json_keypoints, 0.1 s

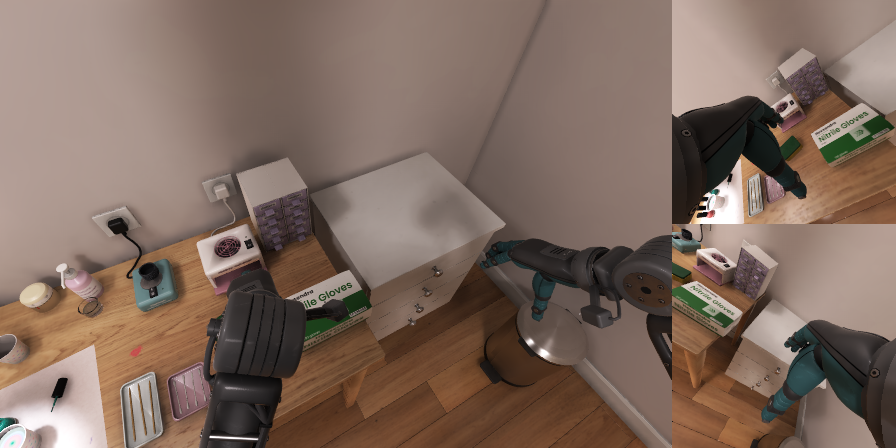R 317 -439 280, 0 0 -100, 100 0 0, 96, tips 15 -12 123, 21 106 124, 4 106 125, -13 107 122. L 455 -36 303, 0 0 -100, -100 0 0, 96, tips 15 12 123, 21 -106 124, 4 -106 125, -13 -107 122. Base. Camera 226 -35 792, 56 -29 -78, -46 -89 0
{"right": {"points": [317.2, -438.8, 399.6, 259.0, -438.8, 279.7, 375.0, -438.9, 279.5], "thumb": [14.9, -12.0, 123.1], "index": [21.1, 105.6, 124.3], "middle": [3.9, 106.3, 125.3], "ring": [-12.6, 106.7, 121.6]}, "left": {"points": [455.6, -36.1, 422.9, 397.4, -36.1, 302.9, 513.4, -36.1, 302.8], "thumb": [15.0, 12.0, 123.1], "index": [21.1, -105.7, 124.2], "middle": [4.0, -106.2, 125.3], "ring": [-12.5, -106.9, 121.5]}, "base": [0.0, 0.0, 0.000]}

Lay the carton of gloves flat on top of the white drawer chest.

{"right": {"points": [319.8, -438.8, 400.4, 261.8, -438.9, 280.4, 377.8, -438.8, 280.4]}, "left": {"points": [458.2, -36.0, 424.1, 400.2, -36.0, 304.1, 516.2, -36.0, 304.1]}, "base": [36.4, 0.0, 0.000]}
